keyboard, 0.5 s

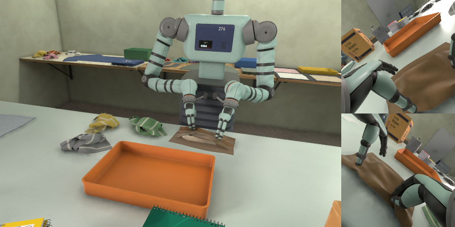R 119 439 942, 18 98 -12, -24 -7 -97, 0, tips 13 35 103, 18 46 105, 4 44 104. L 221 421 863, -21 98 0, 24 5 97, 81, tips 13 10 103, 18 -89 104, 3 -90 105. Base. Camera 470, 1 37 93, 100 -3 0

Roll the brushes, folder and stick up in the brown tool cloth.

R> r1 w1
